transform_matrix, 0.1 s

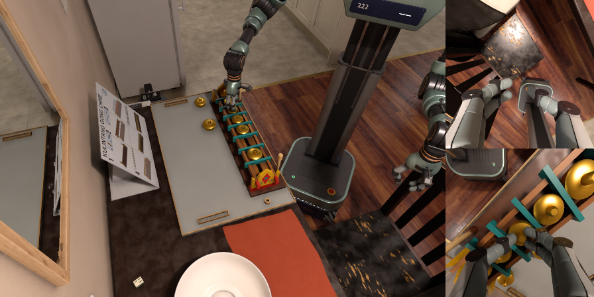R 345 -456 868, 3 2 -100, 100 8 4, 11, tips 0 -14 145, 12 15 147, -12 15 146. L 523 259 967, -1 1 -100, 8 -100 -1, 24, tips 0 21 145, 12 -20 147, -12 -20 146. Base. Camera 1272 -36 1800, -56 -29 -77, -46 89 0
right matrix: -0.083 0.996 0.035 0.345 0.996 0.083 0.019 -0.456 0.016 0.036 -0.999 0.868; gripper: 0.011; thumb: 0.000 -0.014 0.145; index: 0.012 0.015 0.147; middle: -0.012 0.015 0.146
left matrix: 0.996 0.085 -0.007 0.523 0.085 -0.996 0.014 0.259 -0.006 -0.014 -1.000 0.967; gripper: 0.024; thumb: 0.000 0.021 0.145; index: 0.012 -0.020 0.147; middle: -0.012 -0.020 0.146
base: 0.000 0.000 0.000

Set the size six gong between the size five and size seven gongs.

right matrix: -0.083 0.996 0.035 0.345 0.996 0.083 0.019 -0.456 0.016 0.037 -0.999 0.874; gripper: 0.023; thumb: 0.000 -0.020 0.145; index: 0.012 0.019 0.147; middle: -0.012 0.021 0.146
left matrix: 0.996 0.085 -0.008 0.523 0.085 -0.996 0.013 0.259 -0.007 -0.013 -1.000 0.967; thumb: 0.000 0.021 0.146; index: 0.012 -0.020 0.146; middle: -0.012 -0.019 0.147
